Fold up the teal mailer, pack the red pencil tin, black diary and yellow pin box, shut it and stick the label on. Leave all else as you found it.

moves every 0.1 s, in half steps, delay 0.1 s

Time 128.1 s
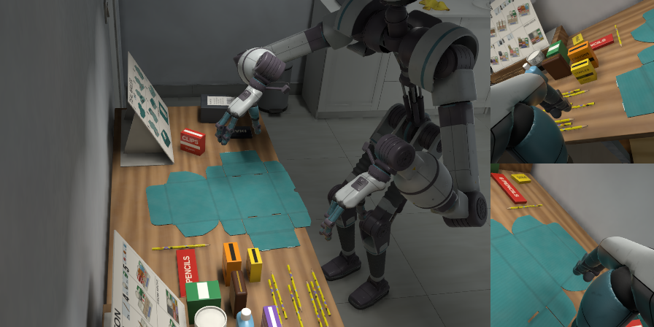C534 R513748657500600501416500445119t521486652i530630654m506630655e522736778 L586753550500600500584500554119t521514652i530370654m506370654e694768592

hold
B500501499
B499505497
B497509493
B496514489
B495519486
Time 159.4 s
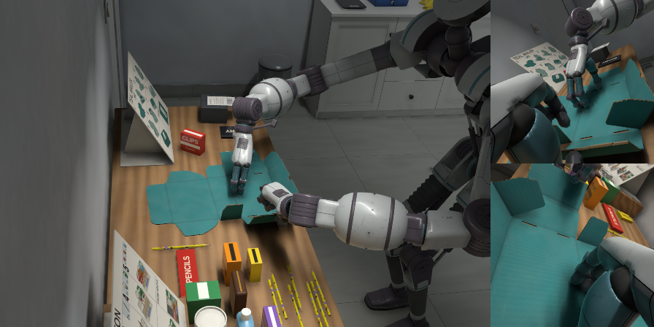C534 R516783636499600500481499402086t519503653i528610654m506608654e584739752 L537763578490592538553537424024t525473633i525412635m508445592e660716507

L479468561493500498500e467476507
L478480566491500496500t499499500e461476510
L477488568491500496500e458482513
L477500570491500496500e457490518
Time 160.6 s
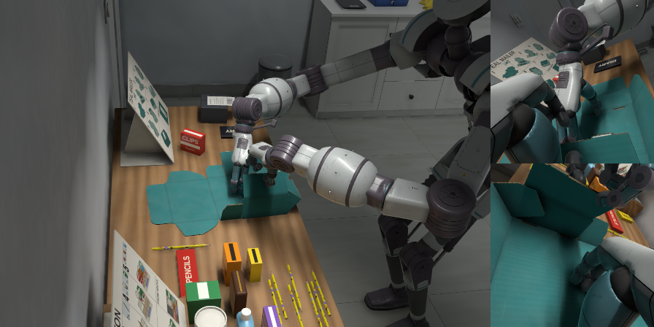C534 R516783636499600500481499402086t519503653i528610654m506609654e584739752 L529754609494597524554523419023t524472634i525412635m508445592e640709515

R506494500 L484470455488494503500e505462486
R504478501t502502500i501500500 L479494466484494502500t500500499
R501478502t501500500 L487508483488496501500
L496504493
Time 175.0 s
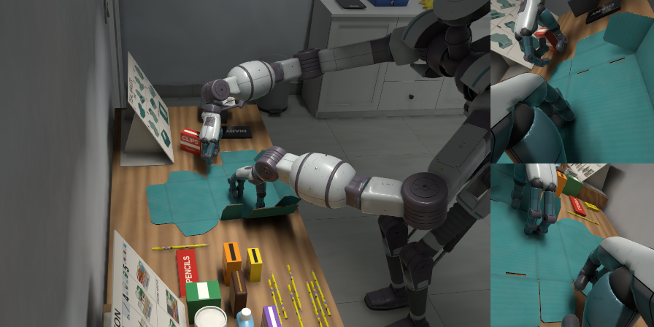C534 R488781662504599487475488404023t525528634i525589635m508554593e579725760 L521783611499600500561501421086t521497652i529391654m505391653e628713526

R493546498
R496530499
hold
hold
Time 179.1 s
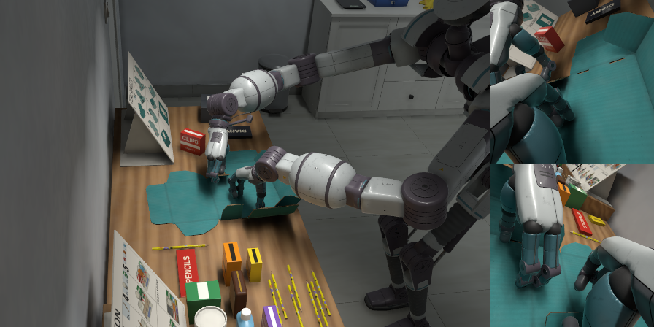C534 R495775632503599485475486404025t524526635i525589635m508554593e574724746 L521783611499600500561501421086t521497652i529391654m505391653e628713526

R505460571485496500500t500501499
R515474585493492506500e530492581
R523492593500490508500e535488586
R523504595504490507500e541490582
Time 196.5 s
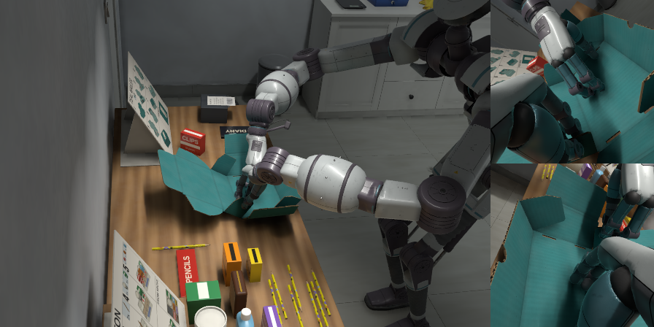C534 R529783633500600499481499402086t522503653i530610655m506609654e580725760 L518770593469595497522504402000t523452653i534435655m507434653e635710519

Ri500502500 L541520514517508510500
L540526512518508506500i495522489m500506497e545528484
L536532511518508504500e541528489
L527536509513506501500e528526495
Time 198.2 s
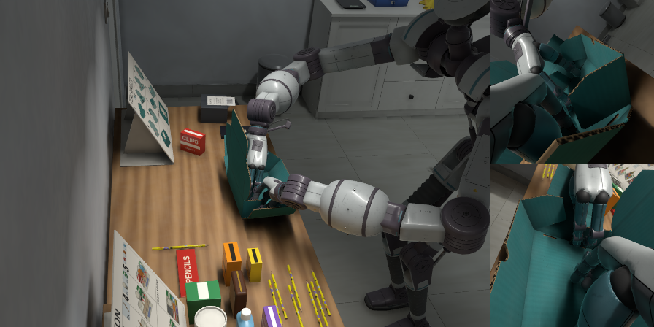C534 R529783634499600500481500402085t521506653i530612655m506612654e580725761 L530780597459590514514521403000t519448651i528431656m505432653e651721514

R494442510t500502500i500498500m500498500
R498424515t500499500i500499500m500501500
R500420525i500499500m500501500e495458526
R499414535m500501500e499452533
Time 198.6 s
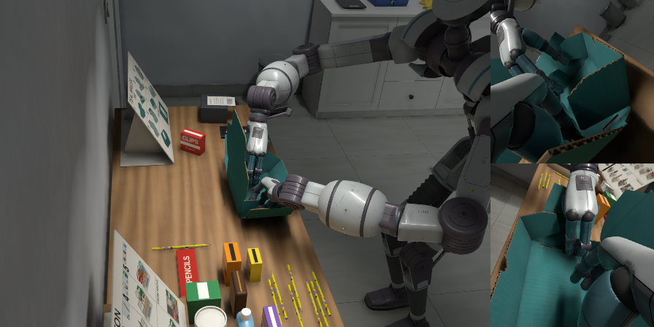C534 R529769637499600499481499402083t522507654i530611655m506610655e580721764 L529780597459590514514521403000t518448651i528431656m505431654e651721514

R499412544499502498500e505456540
R503430559494512493500e522468558
R507456571489522489500e539480576
R506476575484528488500
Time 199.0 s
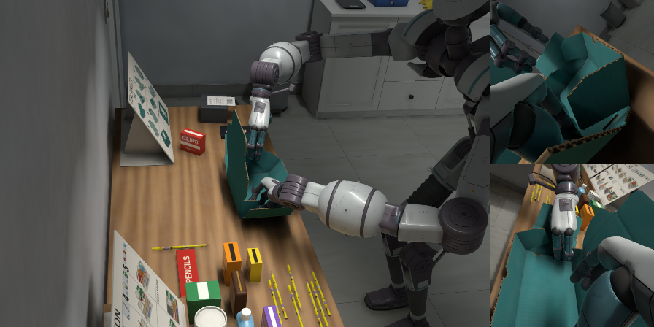C534 R530752648501600496475497403085t522506654i530611655m506611655e581712774 L529780596459590514514521403000t518448651i528431656m505431654e651721514

R505488573482530488500
R507496573482532486500
R507496573482532486500
R507496571482532488500
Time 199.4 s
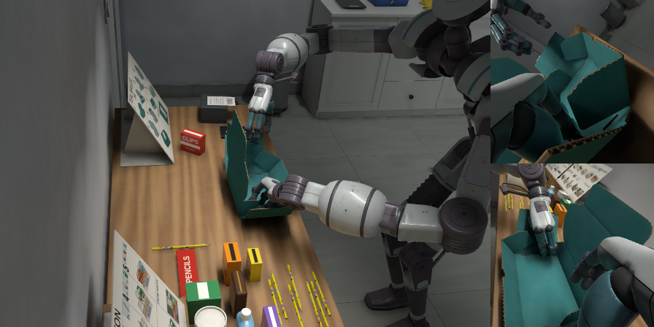C534 R532749663507598482453488413085t522506654i530611655m506611655e594710791 L529780596459590514514521403000t518448651i528431656m505431654e651721514

R507496571482532488500
R508496570484530486500e568468567
R508496568484528488500
R505498559485526490500
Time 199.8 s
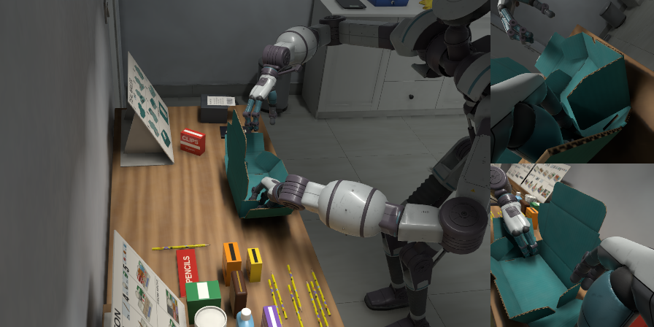C534 R534746678510594468433483428085t522506654i530611655m506611655e608705807 L529780596459590514514521403000t518448651i528431656m505431654e651721514

R506500544490520492500
R502500524495512495500
hold
hold
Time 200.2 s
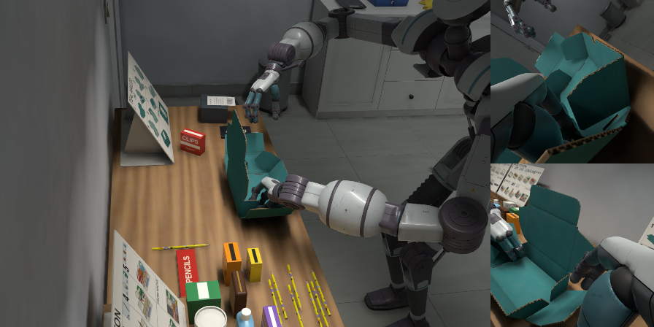C534 R536745686510591460423481439085t522506654i530611655m506611655e618700815 L529780596459590514514521403000t518448651i528431656m505431654e651721514

R496504499
hold
hold
R496502499
R494502500
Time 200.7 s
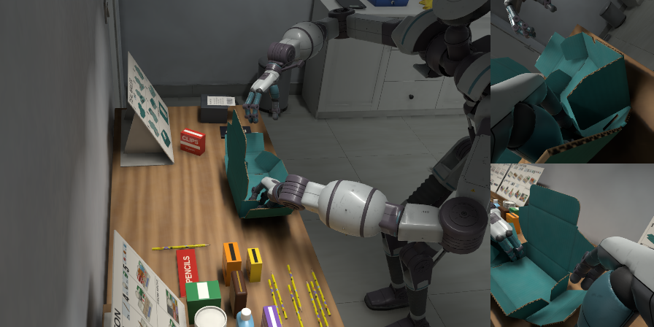C534 R535746686510591460423481439085t522506654i530611655m506611655e618700815 L529780596459590514514521403000t518448651i528431656m505431654e651721514

hold
hold
hold
R502508506495508495500t500495500i500504500m500504500
R505514511487520491500t500492500i500507500m500507500
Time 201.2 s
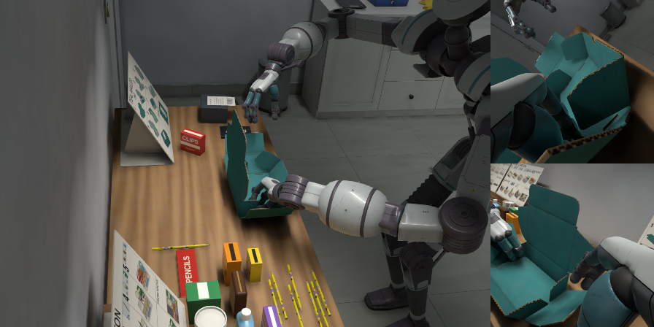C534 R535746686510591460423481439085t522506654i530611655m506611655e619699815 L529780596459590514514521403000t518448651i528431656m505431654e651721514

R507518517485526490500t500489500i500510500m500510500
R509520518482530488500t500490500i500510500m500510500
R509522518482530488500i500506500
R509522516482530488500
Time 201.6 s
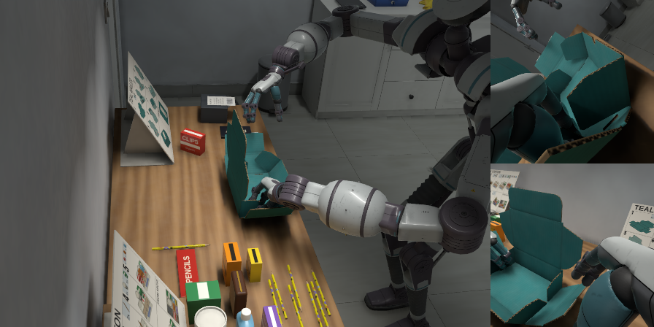C534 R537748689508586449412482455107t521494654i530622655m506621655e624698819 L529780597459590514514521403000t518448651i528431656m505431654e651721514

R509522516482532488500
R510522516482532486500
R510520516482530486500
R509522516482530488500
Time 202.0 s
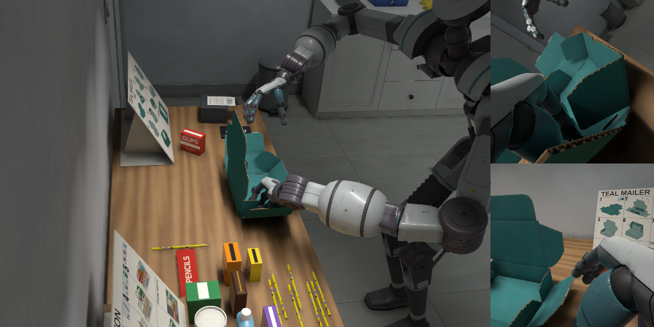C534 R539752692502577437403486479112t521492653i530624655m506624655e631696822 L529780596459590514514521403000t518448651i528431656m505431654e651721514

R510524514482532488500
R508528508484530488500
R504536491487522491500e502534493
R497542472492514494500
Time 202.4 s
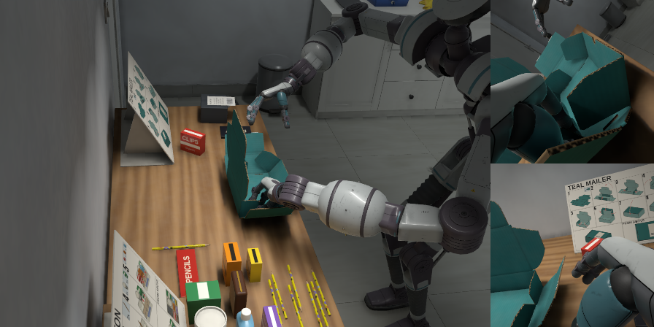C534 R541756695494569428400494503112t521492653i530624655m506624655e636698824 L529780596459590514514521403000t518448651i528431656m505431654e651721514

R493544458
R492542456
R492540456500502500500
R492538456
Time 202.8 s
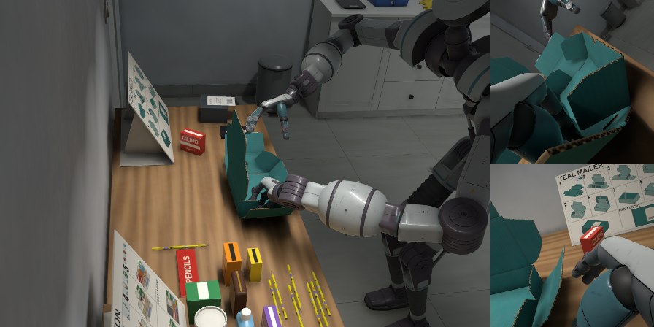C534 R540765687491566426400497509112t521492653i530624655m506624655e633711820 L529780596459590514514521403000t518448651i528431656m505431654e651721514

R493538458
R495532460505500503500
R500514463513504511500e488546470
R505494465522508519500e490546470
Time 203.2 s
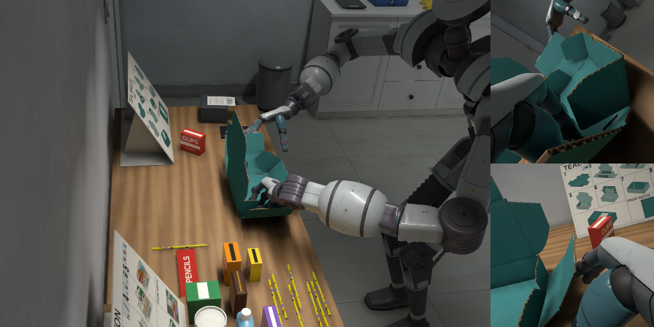C534 R540772678490567426401496510112t521492653i530624655m506624655e630723813 L529780597459590514514521403000t518448651i528431656m505431654e651721514

R510486466527510524500e489548466
R510488466529510523500
R507488465529510521500
R507488465526508520500
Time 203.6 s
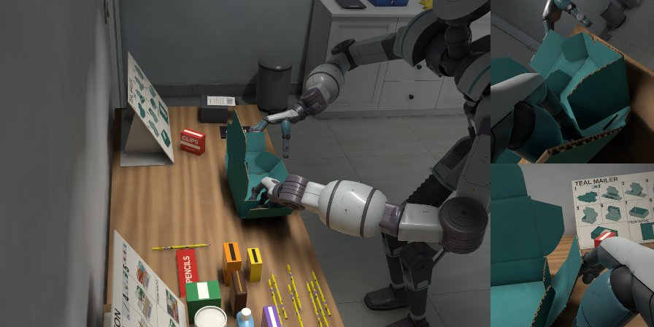C534 R541771672474576441403478514112t521492653i530624655m506624655e628733806 L529780596459590514514521403000t518448651i528431656m505431654e651721514

R507490463527508517500
R507492463527510516500
R506494461526510514500e466548437
R506494461526508514500e464540437
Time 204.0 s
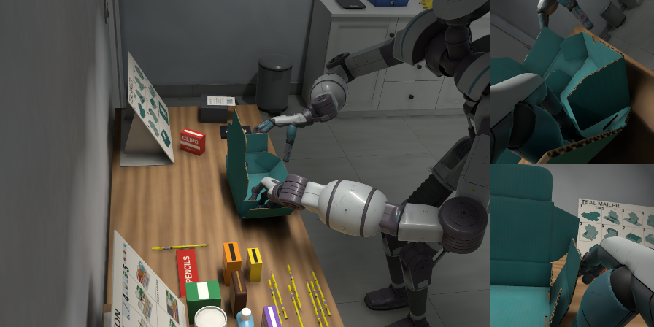C534 R542768665460582458408463514112t521492653i529624655m506624655e623745794 L529780597459590514514521403000t518448651i528431656m505431654e651721514

R500492463528502511500i501500500
R495494464527496507500
R489498468526488503500
R486502471527482499500
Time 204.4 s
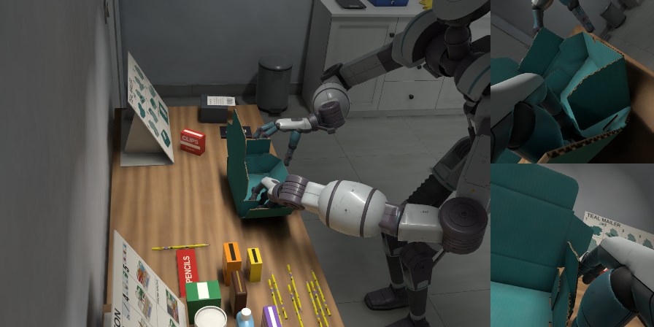C534 R542767658452584475412453508112t521492653i530624655m506624655e615751782 L529780597459590514514521403000t518448651i528432656m505431654e651721514

R485508475527482491500
R486512477525484485500
R487518481523488484500e461480477
R488524487518494483500i502500500e467486476 Lt508473488m502511495
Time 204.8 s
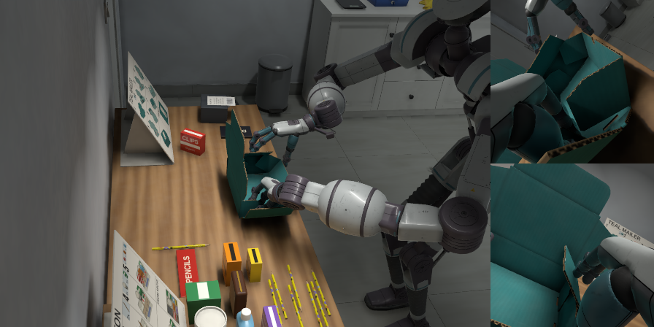C534 R540768654459591488410458487113t521491653i529625654m506624655e605747776 L529780597459590514514521403000t518448651i528431656m505431654e651721514

R492528494e483496484
R493530498504500493500i502499500
R494530502i503497501
hold
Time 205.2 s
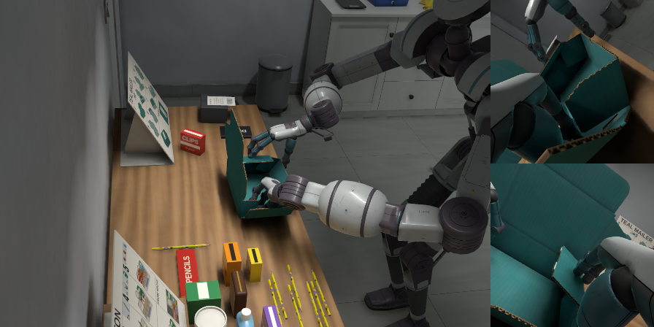C534 R539769652462592493409462484114t521491653i529628653m506625655e603747774 L529780596459590514514521403000t518448651i528432656m506431654e651721514

Ri502494502m500499500
Ri502493502
Ri501492502m500498500
R491524498t500504500i501489502m500495500
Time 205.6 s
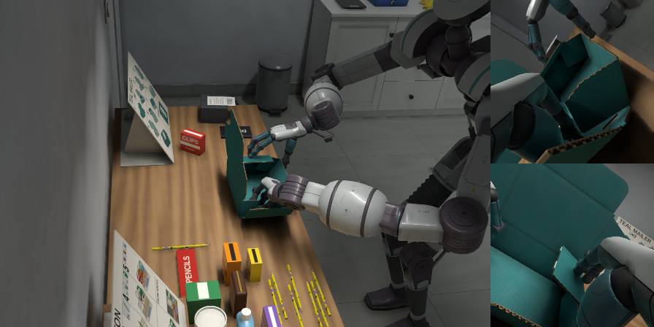C534 R539770653461592492410460484114t521492653i529628653m506625654e604747774 L529780596459590514514521403000t518448651i528432656m506431654e651721514

R489524499t500507500i500486502m500492500
R489522499t500510499i501484501m500489500
R489524499t500498500i501483502m500487501
R489524499i501481502m500487500
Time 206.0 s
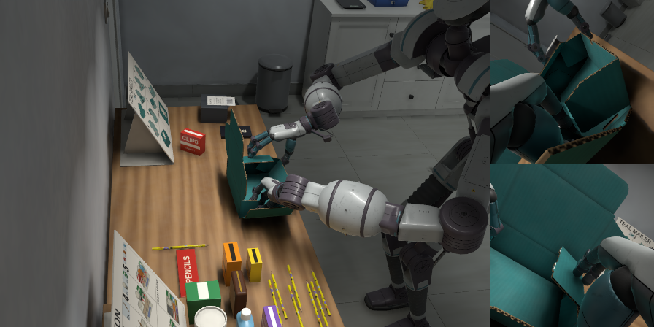C534 R538769652461592492410460484106t522496653i529624652m506621654e604747774 L529780596459590514514521403000t518448651i528432656m506431654e651721514

R489524499505498486500i501481502m500487500
R491526498i501481502m500488500
R491526498t500503501m501488501
R489528499t500510502i501490502m501498500
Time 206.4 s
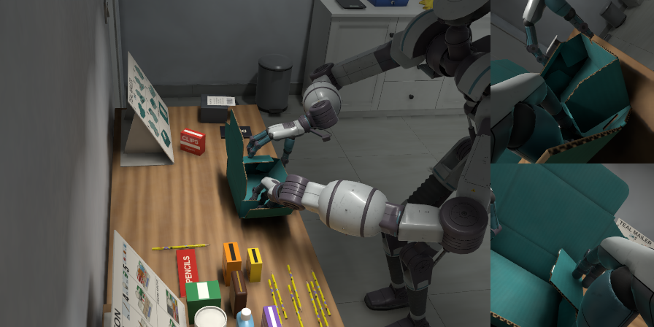C534 R537769652461592492410460483110t522487652i529620653m505615654e603747774 L529780596459590514514521403000t518448651i528432656m506431654e651721514

R489528497t500524504i500483502m501495500
R489528497t500537505i500476502m501491500 Lt509473488
R487524497503498487500t501534503i500476501m501489501
Rt501526499i500480499m500488500
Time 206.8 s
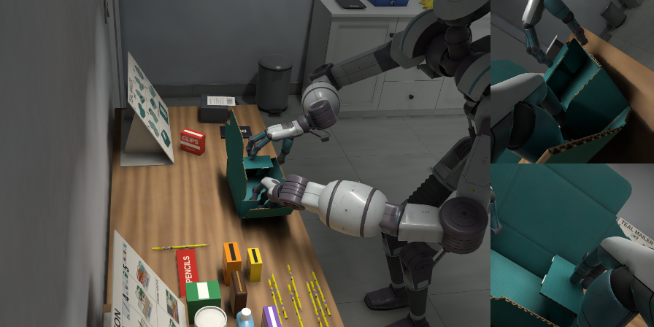C534 R536769652462592493409461483078t521510656i529605655m506612653e602747773 L529780596459590514514521403000t518448651i528432656m506431654e651721514

R490522501t502519497i500485498m500488500
R490520501i500489498m500487500
R490520501t501511497m500487500
R490518501t501510497m500485500
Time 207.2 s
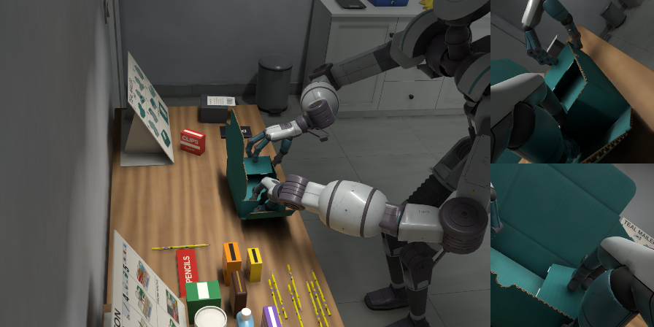C534 R536769651463593493409462482061t521518655i530591654m506609653e602747772 L529780596459590514514521403000t518448651i528432656m506431654e651721514

Rt501512497i500493499m500481500
Rt501507499i500497500m500483501
Rt500503500i500501501m500486501
R495522503t500503500
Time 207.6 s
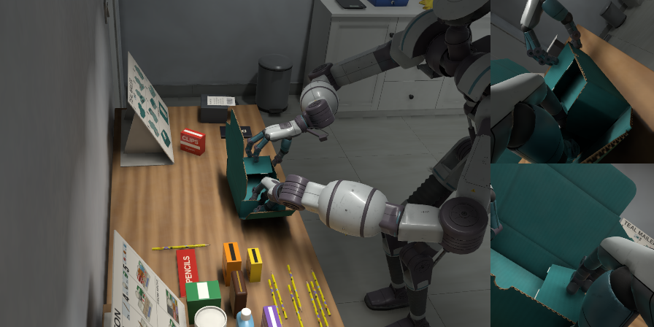C534 R535769651463593493409462481060t521516654i530587654m505605655e601746772 L529780596459590514514521403000t518448651i528432656m506431654e651721514

hold
hold
Rt500502500i500502500
Ri500503500m501488500 Lt506485495i501514495m500507497
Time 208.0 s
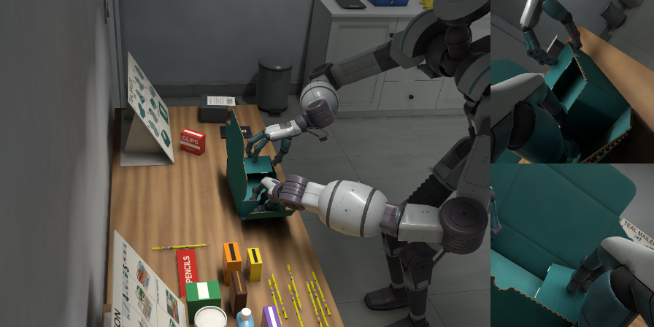C534 R535769651463593493409462481061t521515654i530589654m505605655e601746772 L529780596459590514514521403000t518448651i528432656m506431654e651721514

R497524503t500500499i500507500m501493500 Lt501499500i500501500m500501500
R499524502t500498499i500512500m500498500 Lt500501500i499500500m500499500
R501524502t500497500i500513500m500499500 Li499500500
R501522504499500490500t500497500m500499500 L502502501t500500499i500500499m500499499
